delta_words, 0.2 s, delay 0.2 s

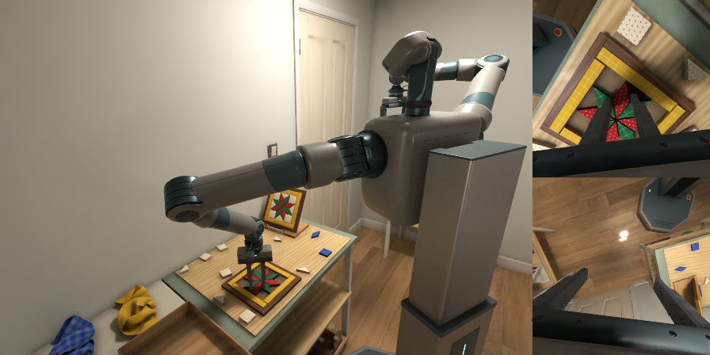R 630 231 1313, 0 100 0, -92 0 -39, 128. L -78 722 827, 0 100 0, -100 0 -6, 38. Base. Camera 763, -2 32 95, 100 6 0

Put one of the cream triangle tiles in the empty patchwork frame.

R right 0 tipaway 0 L right 5 up 26 away 21 ccw 1 open 4 B500500500
